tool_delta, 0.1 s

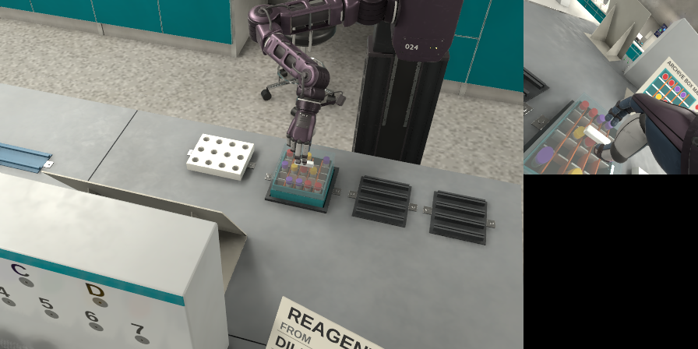R 107 1042 1083, 0 100 -4, -33 -4 -94, 37, tips 13 13 104, 20 63 105, 5 63 105, -8 34 55, -18 33 49. Base. Camera 1158, 0 72 70, 100 1 0

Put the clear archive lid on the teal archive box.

R501503458500500500497t500503500i500501500m500501500r500499501l500500500 B500500500
